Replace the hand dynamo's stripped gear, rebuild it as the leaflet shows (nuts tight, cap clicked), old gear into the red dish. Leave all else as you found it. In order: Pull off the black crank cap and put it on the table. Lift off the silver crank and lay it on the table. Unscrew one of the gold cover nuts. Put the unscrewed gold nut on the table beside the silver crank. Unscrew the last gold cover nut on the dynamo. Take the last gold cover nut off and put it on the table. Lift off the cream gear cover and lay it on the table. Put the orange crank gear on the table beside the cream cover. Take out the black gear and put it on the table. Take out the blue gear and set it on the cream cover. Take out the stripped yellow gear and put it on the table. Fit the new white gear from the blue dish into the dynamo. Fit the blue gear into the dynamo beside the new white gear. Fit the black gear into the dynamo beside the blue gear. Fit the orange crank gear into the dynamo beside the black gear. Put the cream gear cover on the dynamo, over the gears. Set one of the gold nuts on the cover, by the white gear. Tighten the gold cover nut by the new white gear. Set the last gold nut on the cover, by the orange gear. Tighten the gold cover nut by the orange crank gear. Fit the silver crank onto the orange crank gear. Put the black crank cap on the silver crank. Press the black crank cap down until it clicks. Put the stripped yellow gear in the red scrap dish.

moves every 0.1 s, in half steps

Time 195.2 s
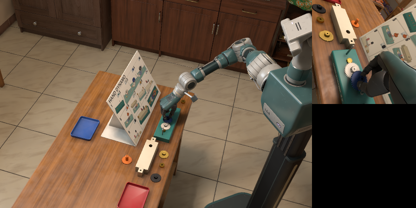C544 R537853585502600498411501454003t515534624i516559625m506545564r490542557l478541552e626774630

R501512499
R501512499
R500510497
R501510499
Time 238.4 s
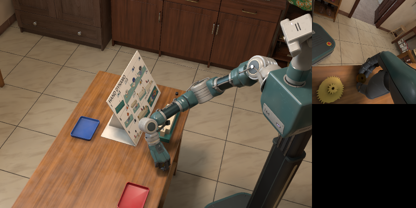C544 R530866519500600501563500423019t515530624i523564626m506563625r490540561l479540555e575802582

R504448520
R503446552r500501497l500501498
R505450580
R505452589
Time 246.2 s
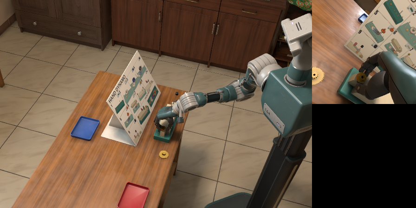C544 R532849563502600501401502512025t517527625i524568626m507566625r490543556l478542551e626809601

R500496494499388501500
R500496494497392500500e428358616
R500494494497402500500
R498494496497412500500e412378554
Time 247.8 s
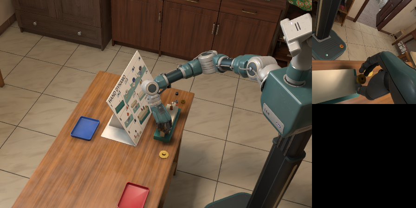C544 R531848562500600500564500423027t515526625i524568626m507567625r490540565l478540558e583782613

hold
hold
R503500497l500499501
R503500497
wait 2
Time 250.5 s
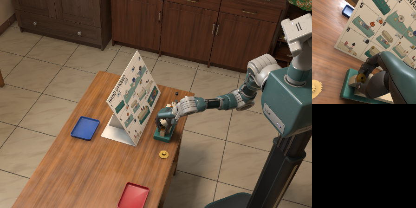C544 R531849563500600499418501557017t516530624i524563626m506562625r490542557l478542551e626819583

R503498494501598499500e445530397
R503498494500554500500
R503498497500518500500
hold
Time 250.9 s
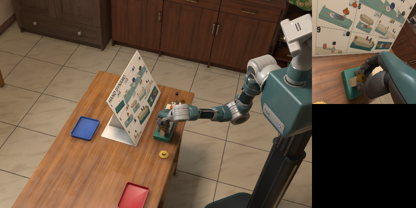C544 R531849563500600499451501587017t516530624i524563626m506563625r490542556l478542551e619823570

hold
R503498497501498499500t501507498i499495498m500498499
R503498497500490500500t500501500i500499500m500499500
R501498499500452500500t500499500i500501500m500501500
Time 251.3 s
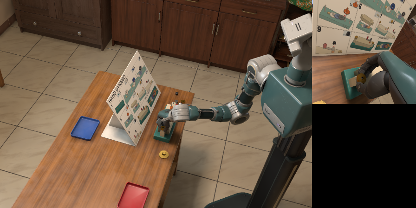C544 R531849562501600500449501586018t516530624i525564626m506563625r490542556l478542551e619823570

R500498500500410500500t500498500i500501500m500502500e538468609
R503500500500390500500t500498500i500502500m500502500
R501500499500386500500t500498500i500503500m500502500
R500498497500384500500m500502500e504406648
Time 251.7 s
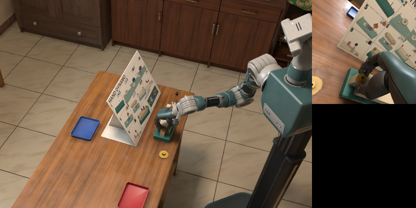C544 R531849563501600501405501532023t516528624i525566626m506565625r490542556l478542551e626813595

R500496497499384499500i500503500r500499502l500499501
R501498499499390499500t499499500i499501500r500499504
R500498497497394500500l501498505
R500498497497404500500r500499506l500499504
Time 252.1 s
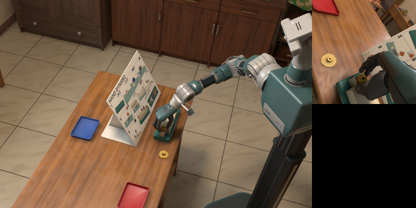C544 R531849563501600501407501462026t516526624i524568626m506567625r490541559l478541552e617788622

R499496499500416500500r500499505l500499503e409374552
R497498500500424500500r500499505l500500502e422412523
R497498503500426500500r500500502
R497496503500424500500r500500502l501500502
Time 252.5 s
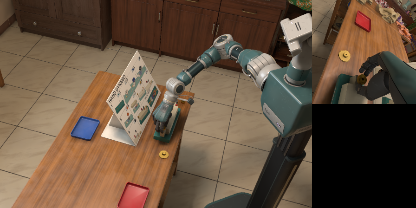C544 R531849562501600501452501412026t515526624i524568626m506567625r490540565l478539557e601769628

R500496500500420500500
R503498497499408499500l500500502
R504498498499394499500
R503498497501388499500l500500501
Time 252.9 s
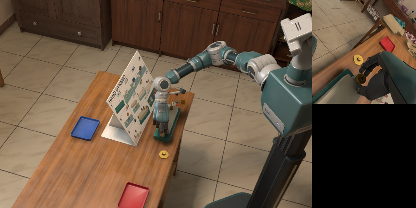C544 R531849562500600500515500401026t515526624i524568626m506567625r490540566l478539559e592777621

R503498497501390499500
R503498500501426499500
hold
hold
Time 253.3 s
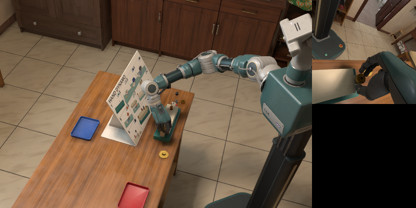C544 R530849562500600499564499423026t515526624i524568626m506567625r490540566l479539559e583782613

hold
hold
hold
Rt500505500i500493499m500495500
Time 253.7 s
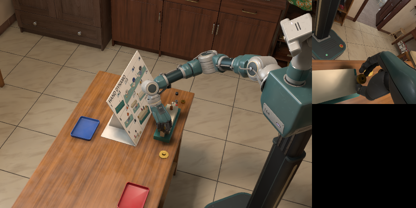C544 R531849562500600500563500423026t515526624i524568626m506567625r490540566l479539559e583782613

hold
R503498497500502500500t500505500i500494500m500495500
R501498499500510500500t500501500i500499500m500499500
R503500500500548503500t500506498i499498499m500498499r500500499l500500499
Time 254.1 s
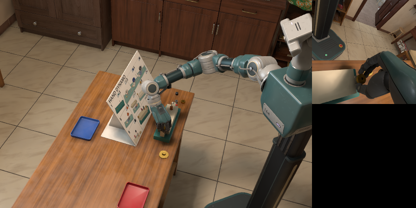C544 R531849562500600500561500421020t515528625i524563626m506563626r490540566l479539559e583782613

R503500500500588503500t501511497i499496498m500496498r500500497l500500497
R503498500499608501500t501512497i499494498l501500497
R501498499499610501500i499493498m500494498r500500497
R501498499499600501500t503511497r500500497l501501498
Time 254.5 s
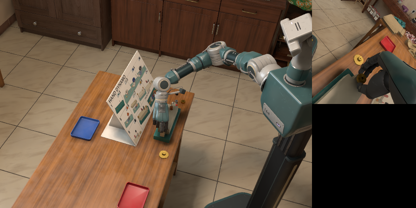C544 R531849562500600500506500400018t514530624i524563625m507563625r490540564l479539557e595774624

R501498499499588501500r500500497l500500498
R501498496499580501500r500500497l500500498e532474521
R503498494499576501500r500500497l500500498e558532505
R504498496499576501500e582582486
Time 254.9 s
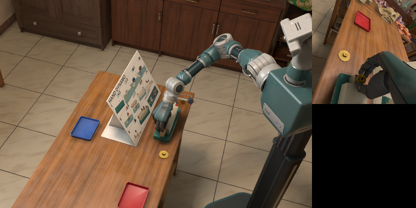C544 R531849563501600501446501416018t515530624i524562625m507562625r490540560l479540554e604770629

R506498497499580501500i499495499m499496498r500501497l500501498
R504500496500590503500
R503500497501600501500
R503498497500608500500t504512497r499501499l500501499
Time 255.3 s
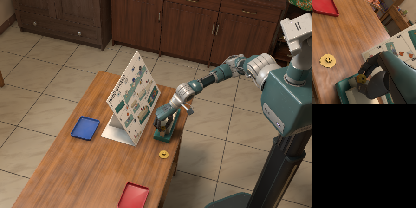C544 R531849563500600500404500471017t514530624i524563626m506562625r491541557l479541552e621794617

R503500497500612500500
R503500497500614500500
R503500497500616500500t503511497r500502499
R503500497501616499500
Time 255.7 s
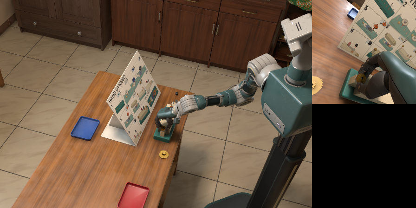C544 R531849563500600499408501540017t515530624i524563626m506562625r490541556l478542551e626817588

R503498497501610499500e451546365
R504498496501574499500
R503498497501532499500
R503498497
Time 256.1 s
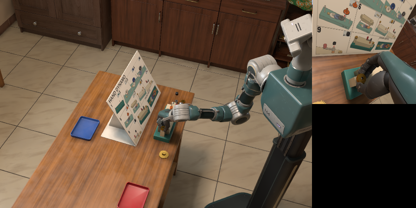C544 R531849563500600499450501586017t516530624i524563626m506562625r490543556l478542551e619823570

hold
Rt501509498m500497499
Rt500503499i499498499m500499499
R503498497500492500500t500499500i500501500m500501500
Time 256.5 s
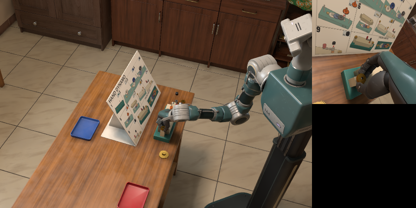C544 R531849563501600499450501587019t516530624i524564626m506562625r490543556l478542551e619823569

R501498499500456500500t500499500i500501500m500501500
R501500499500414500500t500498500i500502500m500502500e537470605
R503500500500392500500t500498500i500502500m500502500
R501500499500386500500t500497500i500502500m500502500
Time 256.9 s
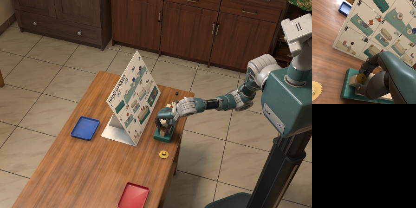C544 R531849563501600500410501543023t516527624i524566626m506565625r490543556l478542551e625818587

R500498497500384500500t500499500i500503500m500502500r500499502l500499501
R501498496500384500500i500502500m500502500r500498504l500499504e480386648
R500498497500388500500t499500500i500501500r500497505l500499503
R500498497499394499500i500499500r500499506l501499505
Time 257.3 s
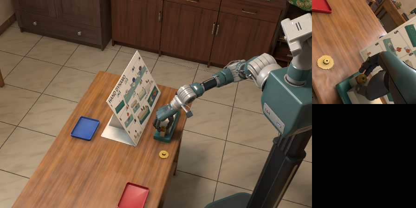C544 R531849563501600501407501463026t516526624i524568626m506567625r490540560l478540554e622796616

R500498497497404500500l500500503
R499496499497416500500r500500504l500500503e409374555
R497496500500422500500e420410524
R497498503500424500500r500500502
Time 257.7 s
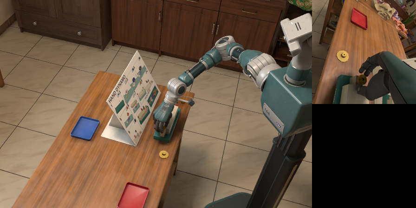C544 R531849562501600501439501420026t515526624i524567626m506567625r490540565l478540558e604771628

R499498501500422500500l501500501
R501498499500418500500r500500501
R503496497500406500500
R504498498500394497500l500499501
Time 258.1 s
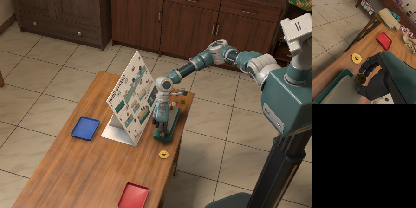C544 R531849562500600500505500400026t515526624i524567626m506567625r490540566l479540559e595774624

R501498499500388497500
R503498497501390499500
R504498498500426500500
R503498500501470499500
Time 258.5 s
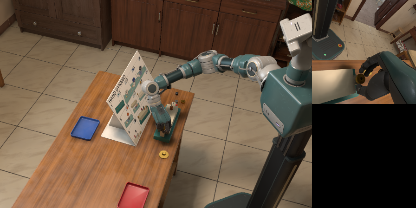C544 R530849561500600499563499423026t515526624i524567626m506567625r490540566l478539559e583782613

R504500501503494500500
R504500501
hold
hold
hold
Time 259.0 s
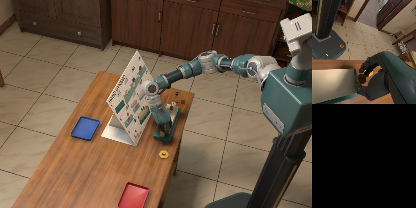C544 R531849562500600500564500423026t515526624i524567626m506567625r490540566l478539559e583782613

R501498499500502500500t500505500i500494500m501496500
hold
R503498500500502500500t500505500m500496500
R503500500500510500500t500502499i499497499m499500500
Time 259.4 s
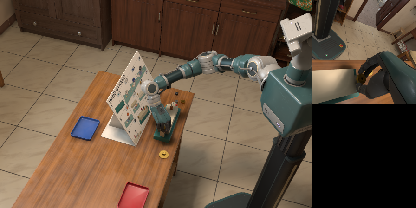C544 R531849562500600500563500422020t515529625i524564626m506564625r490540566l478539559e583782613

R503500500499548501500t501506498i499495498m500499499r500500499l501500499
R503500500500588503500t501510497i499493498m500497498r500500497l501500497
R503498500500610503500t501512497m500496498
R501498499499610501500t502509498m500497499r500500497l501500497
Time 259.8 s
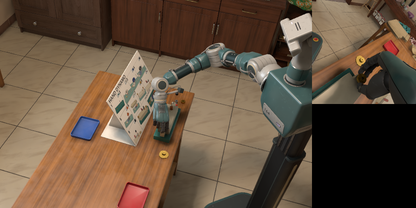C544 R531849562500600501505501400018t514530624i525563626m506563624r490540563l479539557e592777621

R500498497499600501500t503510498r500500497l500500498
R500498497500588503500m500496499r500500497l500500498
R501498496499580501500r500500497l500500498e533474523
R503498494497576503500t503510497m500497499r500500497l500501498e561534505
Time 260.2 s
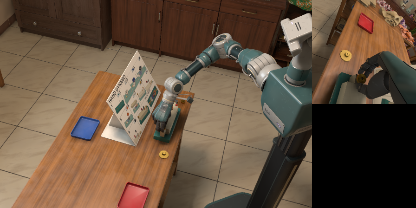C544 R531849563501600501445501416018t514530624i525562626m506562624r490540560l479539554e600768629

R503498494497578503500e586586484
R504498496499582501500r500501498l500501498
R503500497500592500500
R503500497500602500500
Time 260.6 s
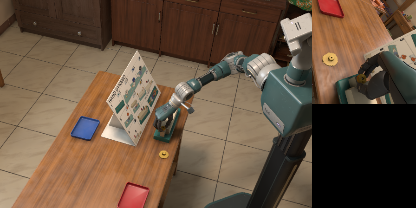C544 R531849563501600500407501463017t514530624i525562626m506563625r491541558l478541552e618788622

R503498497500610500500r499501499l500501499
R503500497500614500500
R503500497500616500500
R501500496500616500500t503510498i498493498r500501499
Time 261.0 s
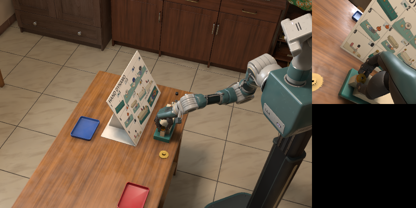C544 R531849563500600499409500542018t515530624i525563626m506563625r490541557l478542551e627813595

R501500496500616500500
R503498494501608499500e447540378
R503498494501570499500
hold
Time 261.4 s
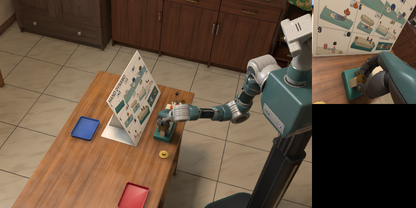C544 R531849563500600499451500587018t515530624i524562626m506563625r490542556l478542551e619822571

hold
hold
hold
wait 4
Rt502505499i499497499m500498500
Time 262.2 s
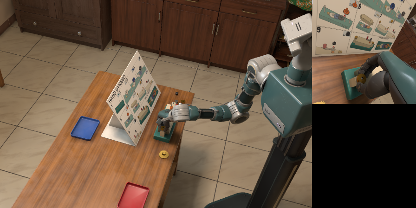C544 R531849563500600500450501587018t515530624i524563626m506563625r490542556l478542551e618823570

R504496498500492500500t500499500i500499500m500499500
R503498497500452500500i500501500m500501500e521486560
R501498499501410499500t500498500i500501500m500502500
R503498500501390499500t500498500i500502500
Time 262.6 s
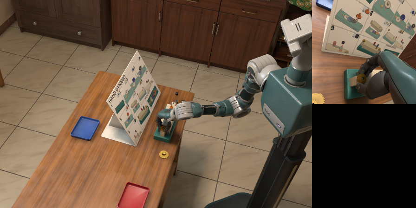C544 R531849562501600500425501566021t515529624i524565626m506565625r490542556l478542551e622820582

R501498499500386500500t500497500i500502500m500502500e526424646
R500500497497386500500t500498500i500502500
R500498497499386499500
R500498497500390500500i500502500r500499502l500499501
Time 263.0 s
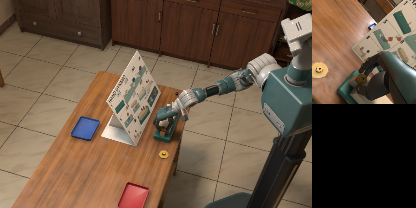C544 R531849562501600501400501490026t515526624i524567626m506567625r490542556l478542551e623801611

R500498497499394501500i500501499r500497503l501498503
R499498499497406500500r500499506l501498505
R497496500499420499500l500499503
R497498503500428500500r500499503l500500502e419404523
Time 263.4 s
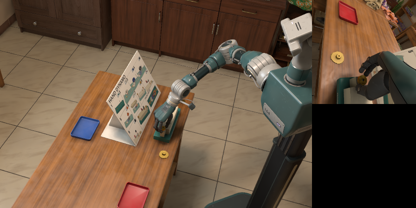C544 R531849562501600500429501429026t515526624i524568625m506567625r490540562l479539555e606773628

R496498504500430500500i499500500r500500502l500500502
R499498501500428500500r500500502
R500496500500424500500r500500502
R504498498500414500500m500501500r500500502l500500502
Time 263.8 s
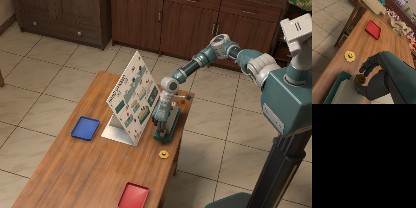C544 R530849562500600501474501403027t515526624i523568625m506567625r490540564l478539557e597770627

R504498498500400500500
R503498497501390499500
R503498497501386499500r500500501l501500501
R501498499501414499500
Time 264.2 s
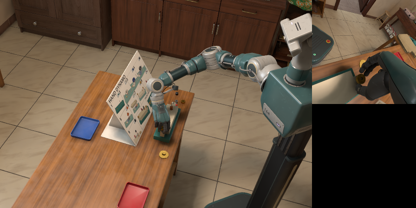C544 R531849562499600499548500412027t515526624i523568625m506568625r490540566l478539559e586780616

R503498500501458499500
hold
hold
R503500500
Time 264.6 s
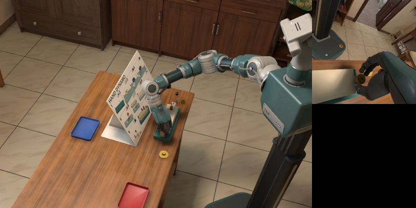C544 R531849562500600499564499423027t515526624i523568625m506568625r490540566l479539559e582782613

hold
hold
R501500499
hold
R503500500
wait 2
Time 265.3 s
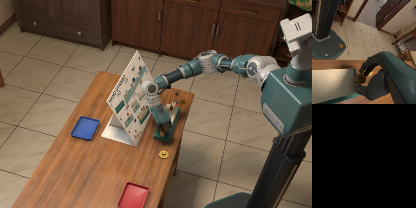C544 R531849562500600500563500423027t515526624i523568625m506568625r490540566l479539559e582782613

Rt500504500i500497500m500497500
R503498500500502500500t500505500i500495500m500495500
Rt500505500m500495500
R503498500500510500500t499500500i500495500m500495500
R503500500500548503500t500504499i500499499m500499499r500500499
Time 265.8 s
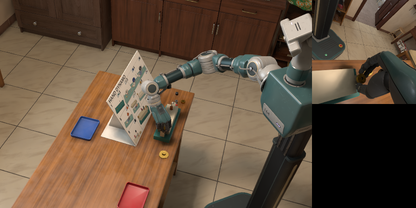C544 R531849562500600500561499421020t515529625i524564626m506563626r490540566l479539559e583782613

R503500500500588503500t501509497i500497498m500498498r500500497l500500498
R501498501499608501500t502512496i499496498m500498498
R501498499499610501500t503511497i499495499m500496498r500500497l501500497
R503498497499598501500i499494499r500500497
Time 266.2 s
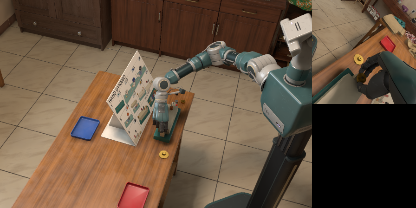C544 R531849563501600501496501400018t514531624i524565625m507564625r490540563l479539557e595774624

R503498497499584501500r500500497l501501498
R501498496499576501500r500500497l500500498e522458523
R504498493499572501500r500500497l500500498e543504512
R504498493497570503500e569562496
